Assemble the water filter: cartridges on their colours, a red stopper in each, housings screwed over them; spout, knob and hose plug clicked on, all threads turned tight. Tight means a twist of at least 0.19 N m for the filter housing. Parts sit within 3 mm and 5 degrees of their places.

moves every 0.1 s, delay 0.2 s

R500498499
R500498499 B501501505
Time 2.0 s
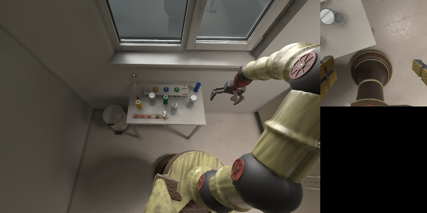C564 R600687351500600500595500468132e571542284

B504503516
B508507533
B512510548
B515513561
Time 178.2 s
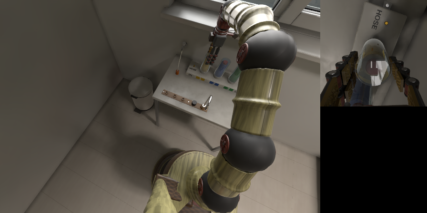C564 R578656411500600500509500600057e561557311

R500498499501500500493
R500498499501508500504
R500498499501523500500
R500498499501538500500
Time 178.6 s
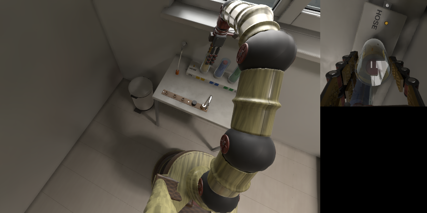C564 R578656411500600500510500600056e561557311

R500498499501550500500
R500498499501556500500
R500498500501558500500
R501498500501558500500
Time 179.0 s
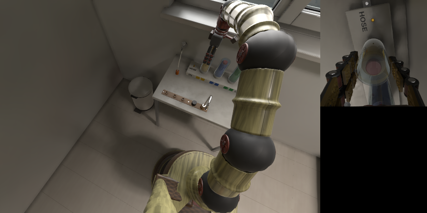C564 R578656411500600499563501578056e561557311

R501498500501558499500
R501498500501558499500
R501498500501558499500
R501498500501558499500
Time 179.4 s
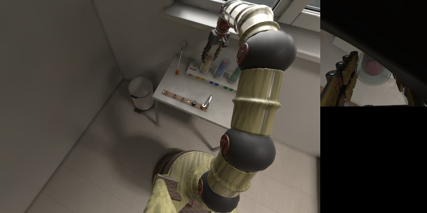C564 R578656411499600499600501507056e561557311

R501498500501558499500
R501498500501558499500
R501498500500558499500
R501498500500558499500
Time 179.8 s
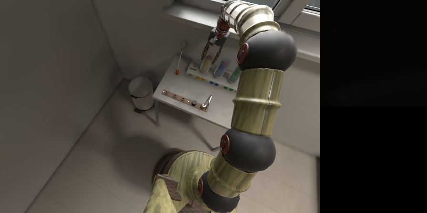C564 R578656411499600500573501431056e562557311

R502498500500559499500
R502498500500555499500
R502498499500549499500
R502498499499542499500
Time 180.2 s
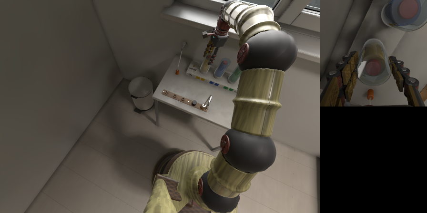C564 R578656411499600500498500400056e562557311

R502498499499535499500
R502498499500529500500
R503498498500527500500
R502498499500521500500
